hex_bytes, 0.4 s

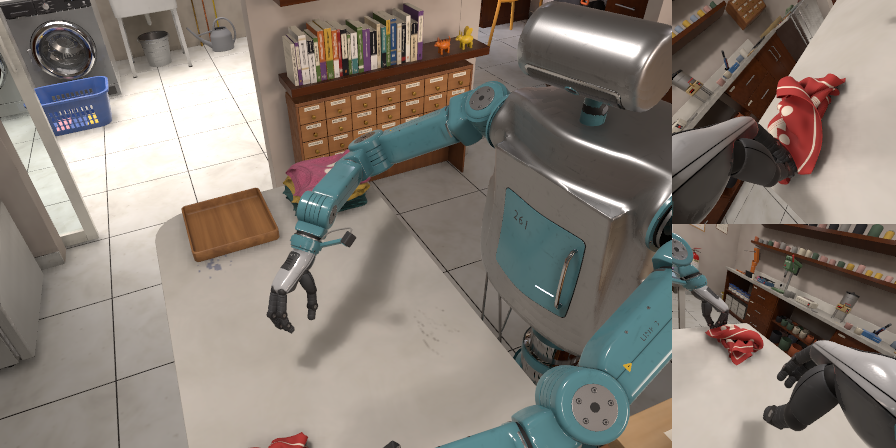R -127 777 703, 12 93 -35, -76 -14 -63, 39, tips 15 20 125, 22 74 125, 4 74 125. L -83 884 352, 0 100 0, 99 0 -15, 0, tips 14 -46 123, 22 -46 124, 5 -50 125. Base. Camera 899, -4 61 79, 100 7 0

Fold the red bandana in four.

80080080080080080097D8008008008008008008008008008317F36C583F7C27DDFFF800800800800800800800800800800800800
